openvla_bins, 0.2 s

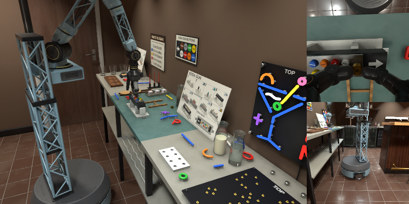R -135 -62 1601, 0 93 38, -29 -36 88, 14, tips 0 -21 158, 30 111 168, 0 16 160, -30 111 168. Base. Camera 1554, 0 -93 -37

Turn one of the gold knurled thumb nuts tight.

128 128 128 129 206 160 0 128 128 128 128 125 130 128 128 128 128 125 130 128 128 128
